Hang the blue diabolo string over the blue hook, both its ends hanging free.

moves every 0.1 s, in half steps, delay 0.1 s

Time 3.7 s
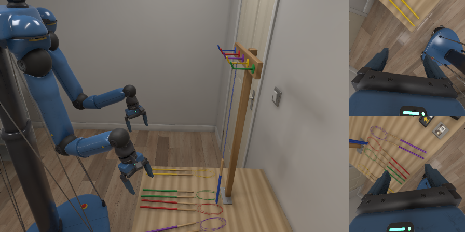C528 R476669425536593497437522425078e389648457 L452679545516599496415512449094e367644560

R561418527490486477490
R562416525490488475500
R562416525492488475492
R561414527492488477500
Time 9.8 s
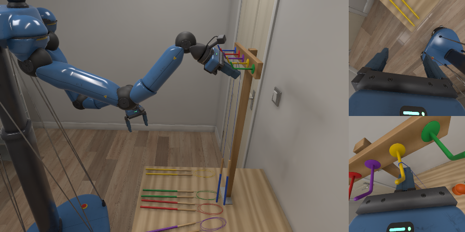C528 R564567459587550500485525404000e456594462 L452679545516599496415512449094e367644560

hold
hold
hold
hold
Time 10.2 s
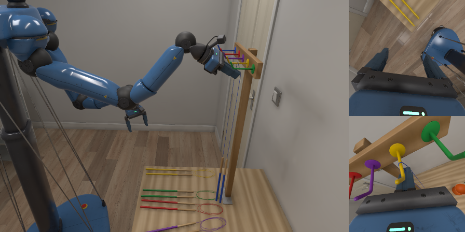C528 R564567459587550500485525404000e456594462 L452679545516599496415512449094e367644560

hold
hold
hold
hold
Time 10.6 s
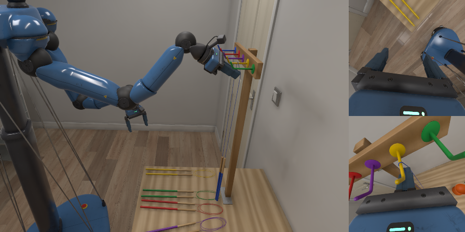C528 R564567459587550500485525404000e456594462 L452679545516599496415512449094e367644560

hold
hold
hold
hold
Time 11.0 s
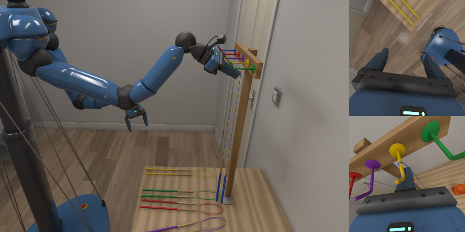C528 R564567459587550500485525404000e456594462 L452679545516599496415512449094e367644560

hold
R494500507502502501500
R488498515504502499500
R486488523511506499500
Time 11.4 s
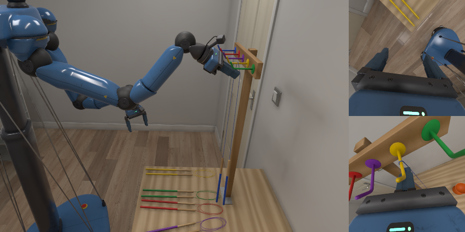C528 R563567461587550500484526405000e456595463 L452679545516599496415512449094e367644560

R488478528516510500500
R491462527520512501500
R493450519525514500500
R493442511525514500500
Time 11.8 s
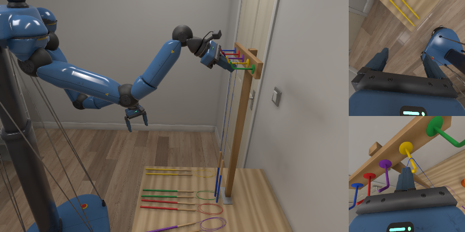C528 R561560466587550500476541412000e458591466 L452679545516599496415512449094e367644560

R495438503525514500500
R496440491525514500500
R493448480525514500500
R487458472525516498500
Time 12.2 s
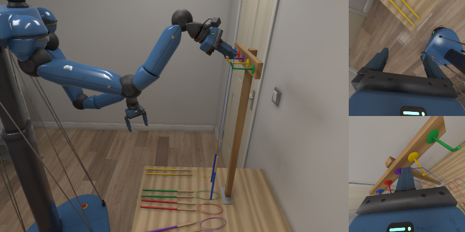C528 R560547464586550500467556424000e460581465 L452679545516599496415512449094e367644560

R479470470525514498500
R467482475523512500500
R459492483518512501500
R457498491512508501500
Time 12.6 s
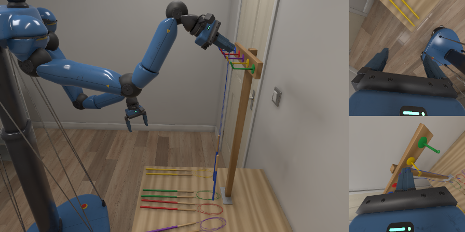C528 R553543459587550499460568439000e460581461 L452679545516599496415512449094e367644560

R462500496506504500500
R477500500
hold
hold
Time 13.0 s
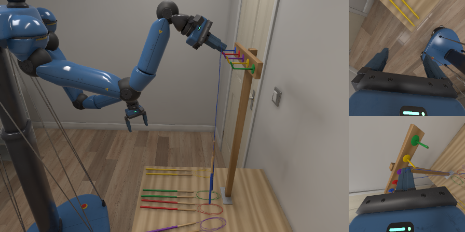C528 R548543459587550499459570441000e460584461 L452679545516599496415512449094e367644560

hold
hold
R496500515
R492498531
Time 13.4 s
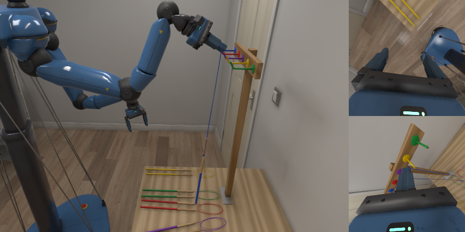C528 R548543460587550499459570441000e460584462 L452679545516599496415512449094e367644560

R490498547
R493498558
R497500567
R498500570
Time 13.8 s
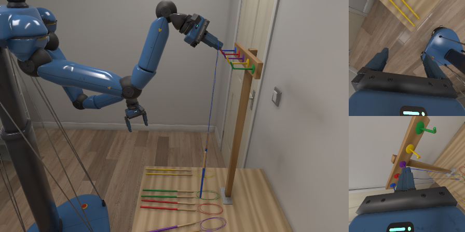C528 R547543472587550499459570441000e459585470 L452679545516599496415512449094e367644560

R499500572
R500498570
R499498566
R499498560
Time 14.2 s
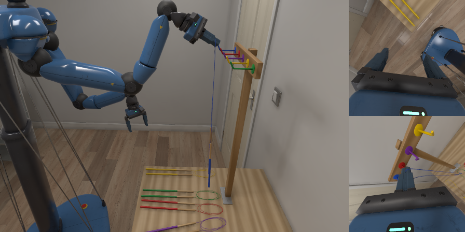C528 R547543487587550499459570441000e458584481 L452679545516599496415512449094e367644560

R500498554
R500498548
R499498541
R498500539
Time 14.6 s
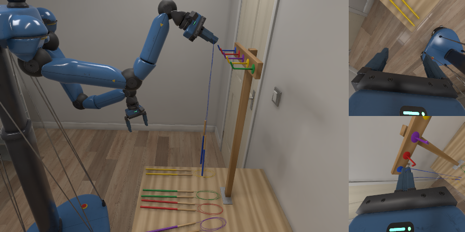C528 R547543498587550499459570441000e457583488 L452679545516599496415512449094e367644560

R500500537
R501498535
R503498534
R508498531
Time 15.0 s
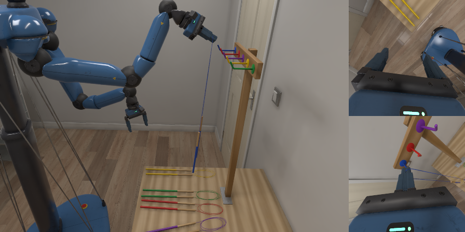C528 R547543506587550499459570441000e456581493 L452679545516599496415512449094e367644560

R513500530
R519500524
R528498512
R534498503
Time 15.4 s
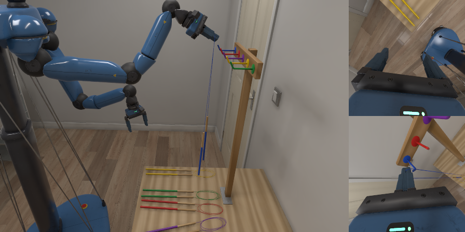C528 R552543511587550499459570441000e456578495 L452679545517599496415512449094e367644560

R537500502496496499500
R538500504490494499500
R532504513482490499500
R522510520475484500500
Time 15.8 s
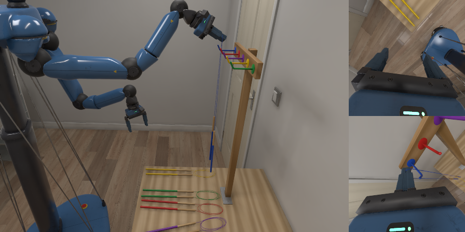C528 R560543512587550499462565434000e457572495 L452679545516599496415512449094e367644560

R513524528471482501500
R511536530471484501500
R507548527471484499500
R505554520471482499500
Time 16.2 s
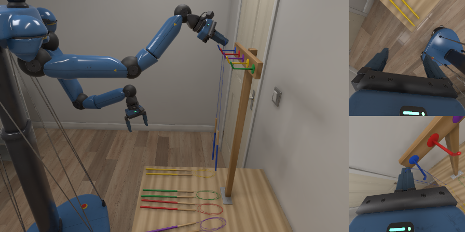C528 R563551518587550499471548417000e456574497 L452679545517599496415512449094e367644560

R502558509471482501500
R500556500473484501500
R498548491473484499500
R499536481471484499500
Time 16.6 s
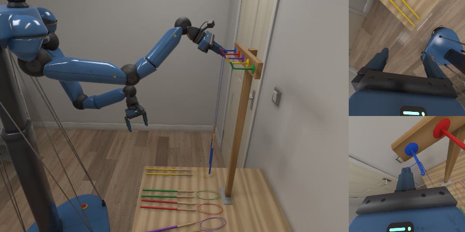C528 R563563519587550500483529406000e454584497 L452679545516599496415512449094e367644560

R496524470473484501500
R495514465477486500500
R497506474485492500500
R498502485
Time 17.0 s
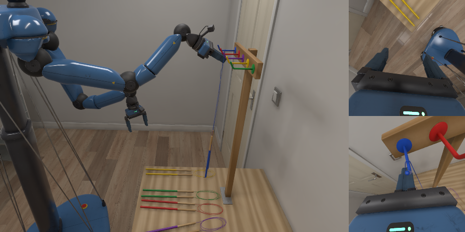C528 R563567513587550500492513401000e453589493 L452679545516599496415512449094e367644560

hold
R500500500500500500500
hold
hold
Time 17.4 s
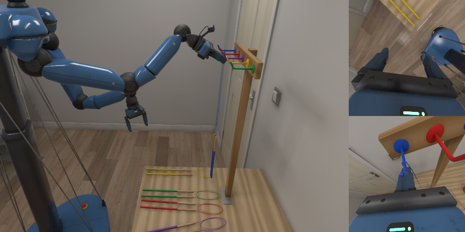C528 R563567512587550499492512401000e454589493 L452679545516599496415512449094e367644560

hold
hold
hold
hold
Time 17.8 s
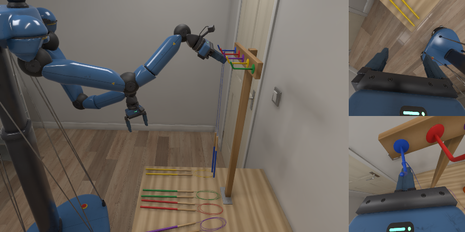C528 R563567512587550499492512401000e454589493 L452679545516599496415512449094e367644560

hold
hold
hold
hold
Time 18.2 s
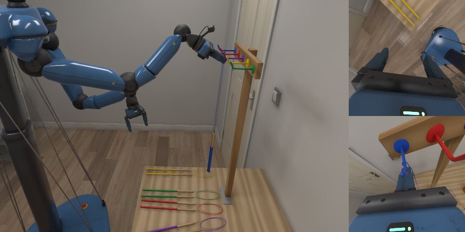C528 R563567512587550499492512401000e454589493 L452679545516599496415512449094e367644560

hold
hold
hold
hold
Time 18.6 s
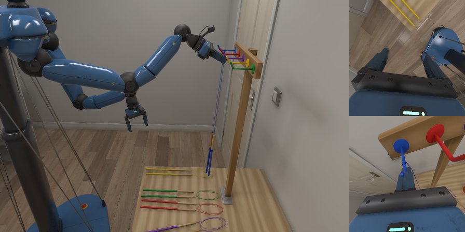C528 R563567512587550499492512401000e454589493 L452679545516599496415512449094e367644560

hold
hold
hold
hold
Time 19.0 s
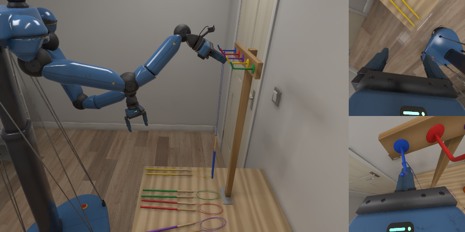C528 R563567512586550499492512401000e454589493 L452679545516599496415512449094e367644560

hold
hold
hold
hold
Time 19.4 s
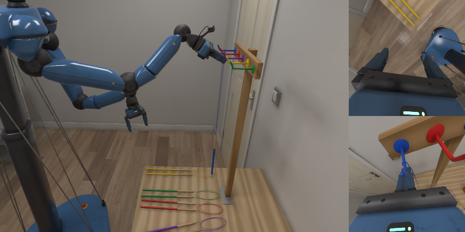C528 R563567512587550499492512401000e454589493 L452679545516599496415512449094e367644560

hold
hold
hold
hold
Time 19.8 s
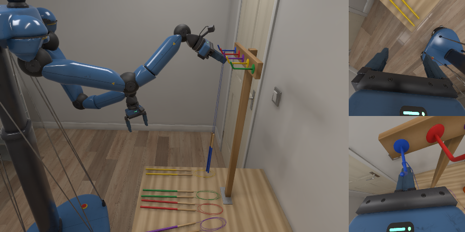C528 R563567512587550499492512401000e454589493 L452679545516599496415512449094e367644560

hold
R498500499500500500515
hold
hold
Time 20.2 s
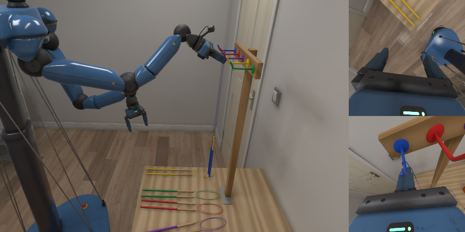C528 R563567512587550499492512401003e453589493 L452679545516599496415512449094e367644560

hold
hold
hold
R494498498
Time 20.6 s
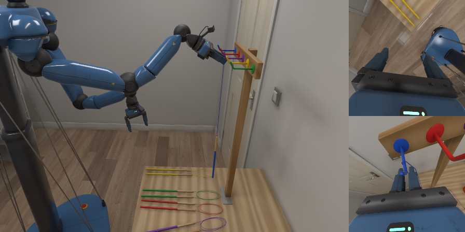C528 R563567512586550499492512401015e453589493 L452679545516599496415512449094e367644560

R485498500
R471500501
R456500501
R438502500500500500530
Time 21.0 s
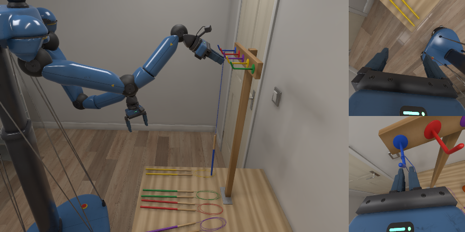C528 R557567512587550500493512401015e451594493 L452679545516599496415512449094e367644560

R421506500
R411512501500500500540
R402518501500500500540
R411520501500500500540
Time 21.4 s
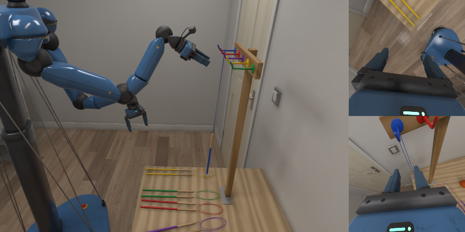C528 R538570512587550500493512401052e444606495 L452679545516599496415512449094e367644560

R430518500499500502540
R454512500499502502527
R481506501
hold
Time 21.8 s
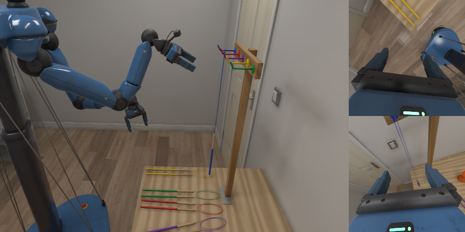C528 R527573512587550499492512401094e439612496 L452679545517599496415512449094e367644560

hold
hold
hold
R498498499
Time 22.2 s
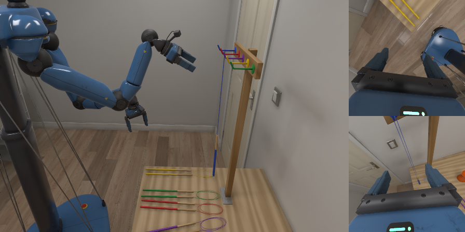C528 R527573512587550499492512401094e439612496 L452679545516599496415512449094e367644560

hold
hold
hold
hold
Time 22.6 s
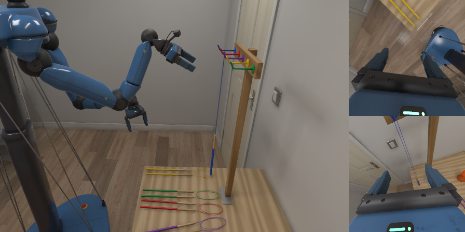C528 R527573512587550499492512401094e439612496 L452679545516599496415512449094e367644560

hold
hold
hold
hold
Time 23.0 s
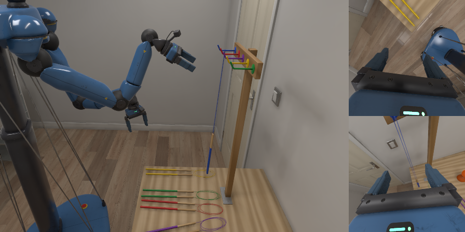C528 R527573512587550499492512401094e439612496 L452679545516599496415512449094e367644560

hold
hold
hold
hold
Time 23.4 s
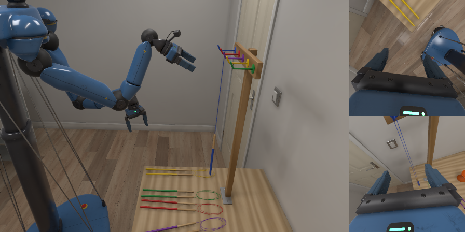C528 R527573512587550499492512401094e439612496 L452679545516599496415512449094e367644560

hold
hold
hold
hold
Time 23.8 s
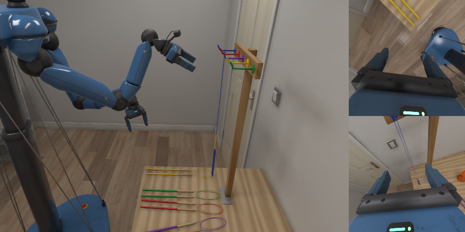C528 R527573512587550499492512401094e439612496 L452679545516599496415512449094e367644560

done
